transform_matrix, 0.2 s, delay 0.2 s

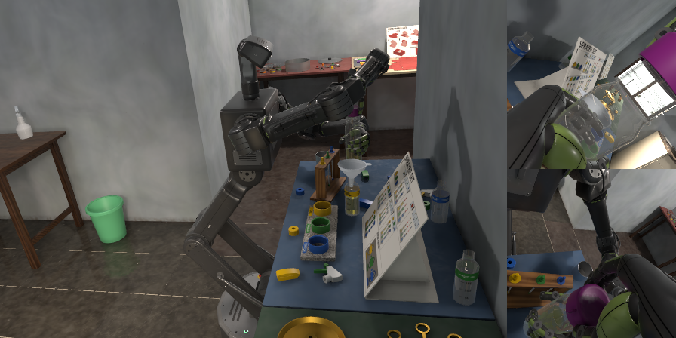R 392 79 1147, 0 1 -100, -69 72 1, 47, tips 14 15 124, 24 76 125, 7 78 125, -10 43 56, -22 42 51. L 372 48 1025, -65 -76 -5, -76 65 3, 24, tips 14 -14 122, 23 -60 127, 6 -48 124, -12 -57 120, -27 -74 109. Base. Camera 392 -1496 1642, -23 88 -41, 97 20 -11
right matrix: -0.724 -0.689 -0.002 0.392 -0.689 0.724 0.007 0.079 -0.003 0.006 -1.000 1.147; gripper: 0.047; thumb: 0.014 0.015 0.124; index: 0.024 0.076 0.125; middle: 0.007 0.078 0.125; ring: -0.010 0.043 0.056; little: -0.022 0.042 0.051
left matrix: -0.010 -0.762 -0.647 0.372 -0.058 0.647 -0.760 0.048 0.998 0.030 -0.051 1.025; gripper: 0.024; thumb: 0.014 -0.014 0.122; index: 0.023 -0.060 0.127; middle: 0.006 -0.048 0.124; ring: -0.012 -0.057 0.120; little: -0.027 -0.074 0.109
base: 0.000 0.000 0.000

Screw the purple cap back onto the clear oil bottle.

right matrix: -0.724 -0.690 0.003 0.393 -0.690 0.724 0.000 0.080 -0.002 -0.002 -1.000 1.165; gripper: 0.033; thumb: 0.019 0.056 0.111; index: 0.022 0.055 0.120; middle: 0.006 0.057 0.119; ring: -0.010 0.042 0.056; little: -0.021 0.042 0.051
left matrix: -0.012 -0.762 -0.647 0.372 -0.064 0.647 -0.760 0.048 0.998 0.032 -0.056 1.026; gripper: 0.009; thumb: 0.019 -0.053 0.113; index: 0.019 -0.030 0.114; middle: 0.005 -0.040 0.120; ring: -0.012 -0.055 0.119; little: -0.027 -0.073 0.109
